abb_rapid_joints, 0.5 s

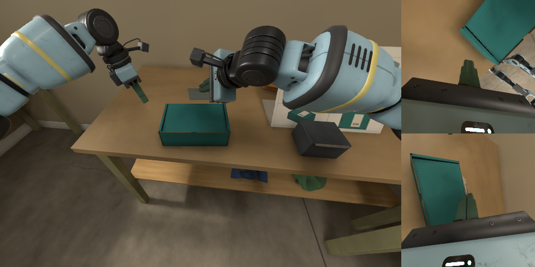R joints 125 29 -80 104 59 -62 -20, 621 -9 202, 63 44 -64, 71 1 71, 0. L joints 124 29 -76 64 96 -94 -24, 654 195 141, 0 -26 -97, -86 -49 13, 0. Torso joints 299. Base. Head 0 48. Camera 226 0 438, 67 0 -74, 0 -100 0
T_ROB_R: MoveAbsJ [124.7,28.8,-80.2,104.3,58.6,-62.2,-20.0], vmax, fine, tool0;
T_ROB_R: g_MoveTo 0.1;
T_ROB_L: MoveAbsJ [123.7,29.3,-75.8,63.6,95.8,-93.7,-24.4], vmax, fine, tool0;
T_ROB_L: g_MoveTo 0.0;
Set_torso [299.1];
Set_base [0.0,0.0,0.0];
Set_head [0.1,47.9];

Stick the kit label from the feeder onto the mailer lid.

T_ROB_R: MoveAbsJ [120.7,29.7,-82.0,106.9,52.6,-60.9,-17.5], vmax, fine, tool0;
T_ROB_R: g_MoveTo 0.0;
Set_base [0.0,-0.1,0.0];
